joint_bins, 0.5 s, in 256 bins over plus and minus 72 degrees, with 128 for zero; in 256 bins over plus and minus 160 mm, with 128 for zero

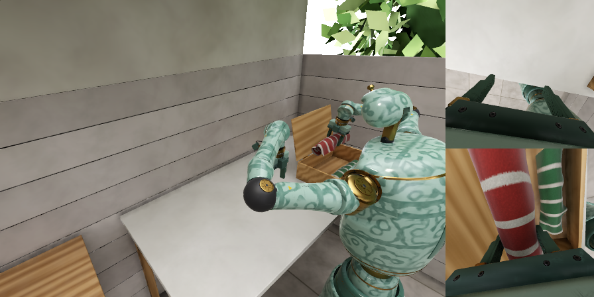R joints 141 78 -122 120 -118 101 -78, 440 -378 228, 20 0 -98, -98 5 -20, 62. L joints 129 67 -93 129 159 -126 109, 355 273 295, 0 -1 -100, 0 -100 1, 100. Torso joints 284. Base. Camera -126 902 827, 71 -55 -44, -64 -77 -5

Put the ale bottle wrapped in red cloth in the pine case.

107 131 124 120 125 102 131 120 128 128 128 128 128 128 128 231 128 128 128 128
